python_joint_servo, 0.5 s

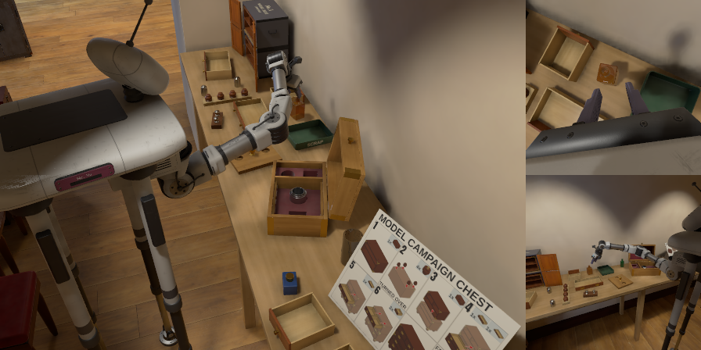R joints 7 101 -83 69 -103 76 39, 888 343 147, 47 21 -86, 42 -91 1, 43. Torso joints 536. Base. Camera -56 -1166 1115, 36 70 -62, 88 -48 -3
arm.servo_j([0.114, 1.755, -1.440, 1.203, -1.789, 1.335, 0.683])
arm.gripper.move(0.043)
torso.move(0.536)
base.move(0.000, 0.000, 0.000)

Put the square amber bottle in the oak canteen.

arm.servo_j([0.012, 1.725, -1.461, 1.036, -1.802, 1.279, 0.587])
